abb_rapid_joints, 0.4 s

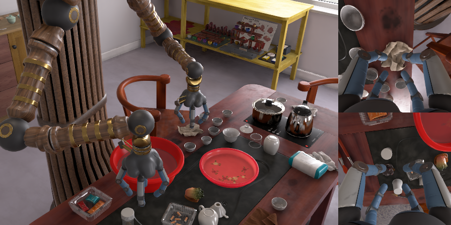R joints 92 49 -98 119 50 -103 2, 496 -433 192, 0 0 -100, 92 39 0, 71, tips 0 -46 179, 45 0 179, 0 45 179, -45 0 179. L joints 90 44 -126 123 34 -92 70, 414 248 67, 0 0 -100, -92 -39 0, 64, tips 0 42 178, 41 0 178, 0 -41 178, -41 0 178. Torso joints 480. Base. Camera 964 -1288 1108, -34 78 -52, 91 41 2
T_ROB_R: MoveAbsJ [92.1,48.5,-97.7,118.8,49.5,-103.2,2.0], vmax, fine, tool0;
T_ROB_R: g_MoveTo 71.4;
T_ROB_R: Set_thumb [0.0,-45.6,178.6];
T_ROB_R: Set_index [45.4,0.0,178.8];
T_ROB_R: Set_middle [0.0,45.4,178.8];
T_ROB_R: Set_ring [-45.5,0.0,178.8];
T_ROB_L: MoveAbsJ [90.0,44.4,-126.4,122.6,34.1,-91.9,70.1], vmax, fine, tool0;
T_ROB_L: g_MoveTo 63.5;
T_ROB_L: Set_thumb [0.0,42.0,178.1];
T_ROB_L: Set_index [41.1,0.0,177.9];
T_ROB_L: Set_middle [0.0,-41.1,177.9];
T_ROB_L: Set_ring [-41.1,0.0,177.9];
Set_torso [479.8];
Set_base [0.0,0.0,0.0];

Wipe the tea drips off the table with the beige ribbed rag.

T_ROB_R: g_MoveTo 71.7;
T_ROB_R: Set_thumb [0.0,-45.8,178.6];
T_ROB_R: Set_index [45.6,0.0,179.3];
T_ROB_R: Set_middle [0.0,45.6,179.3];
T_ROB_R: Set_ring [-45.6,0.0,179.3];
T_ROB_L: MoveAbsJ [90.2,43.6,-129.1,118.0,32.3,-87.4,69.3], vmax, fine, tool0;
T_ROB_L: g_MoveTo 65.2;
T_ROB_L: Set_thumb [0.0,42.3,178.6];
T_ROB_L: Set_index [42.8,0.0,179.0];
T_ROB_L: Set_middle [0.0,-42.7,179.1];
T_ROB_L: Set_ring [-42.7,0.0,179.0];
